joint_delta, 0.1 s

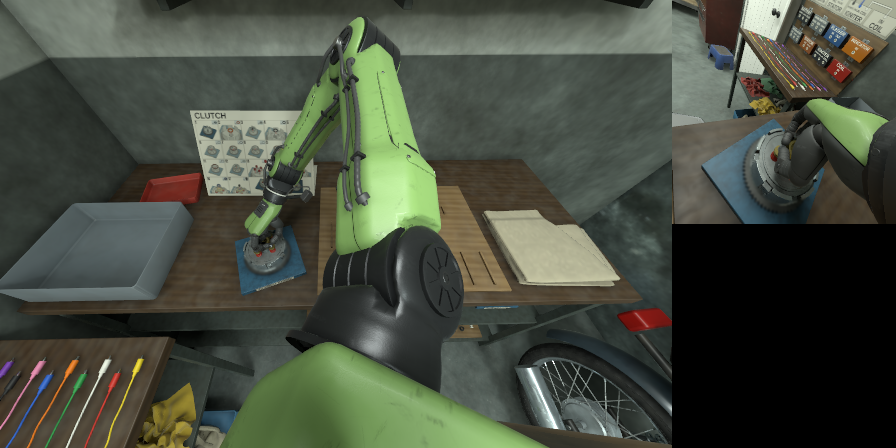R joints -50 118 105 31 68, 391 -306 96, -6 11 -99, 40 91 7, 0, tips 18 35 106, 20 56 108, 7 45 63, -10 43 55. Torso joints 737. Base. Head -66 52. Camera 80 -69 635, 25 -56 -79, -91 -41 0

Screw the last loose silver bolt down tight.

R500500499501498505t500496500i500504500m500500500r500499501 B500500500
